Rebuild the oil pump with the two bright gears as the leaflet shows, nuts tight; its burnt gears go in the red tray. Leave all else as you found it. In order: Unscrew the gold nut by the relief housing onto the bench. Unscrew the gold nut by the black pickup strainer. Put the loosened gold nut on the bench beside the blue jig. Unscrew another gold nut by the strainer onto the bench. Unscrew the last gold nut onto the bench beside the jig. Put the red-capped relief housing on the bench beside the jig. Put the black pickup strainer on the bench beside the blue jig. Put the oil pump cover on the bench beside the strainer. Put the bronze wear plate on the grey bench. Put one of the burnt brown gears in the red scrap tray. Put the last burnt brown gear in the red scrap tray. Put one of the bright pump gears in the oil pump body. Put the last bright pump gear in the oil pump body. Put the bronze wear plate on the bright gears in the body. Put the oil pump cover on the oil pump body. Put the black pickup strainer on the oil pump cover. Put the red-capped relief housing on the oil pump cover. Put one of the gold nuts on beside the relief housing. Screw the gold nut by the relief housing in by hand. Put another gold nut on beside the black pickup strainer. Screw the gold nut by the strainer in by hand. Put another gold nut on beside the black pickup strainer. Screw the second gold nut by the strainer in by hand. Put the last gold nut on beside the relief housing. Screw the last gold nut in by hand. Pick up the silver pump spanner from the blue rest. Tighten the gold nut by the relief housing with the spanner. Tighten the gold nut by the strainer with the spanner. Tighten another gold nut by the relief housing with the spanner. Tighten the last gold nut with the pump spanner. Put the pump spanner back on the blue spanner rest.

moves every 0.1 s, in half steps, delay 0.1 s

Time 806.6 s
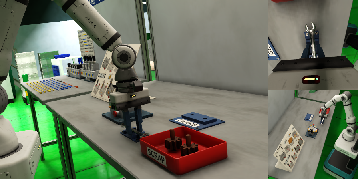C510 R492570478500600501409500458024e429442475

R500442500500500500515
R500426500
R500416500501500502516
R500410500
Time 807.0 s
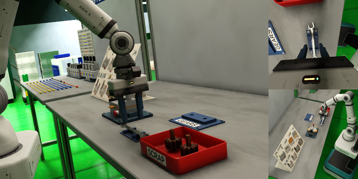C510 R491557478500600501409500458046e420438475

R500412500500500500509
R500432500
R500454500
R502478499
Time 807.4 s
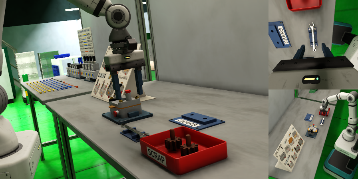C510 R491540478500600501409500458059e411435475

hold
hold
hold
hold
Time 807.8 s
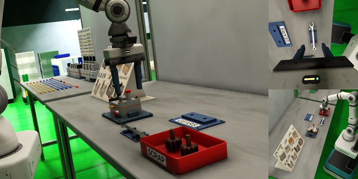C510 R491539478500600501409500458059e411435475

hold
hold
hold
hold
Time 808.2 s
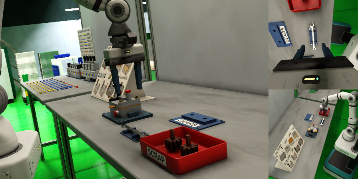C510 R491539478500600501409500458059e411435475

hold
hold
hold
hold
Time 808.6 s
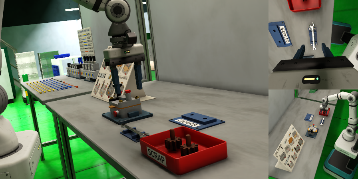C510 R491539478500600501409500458059e411435475

done
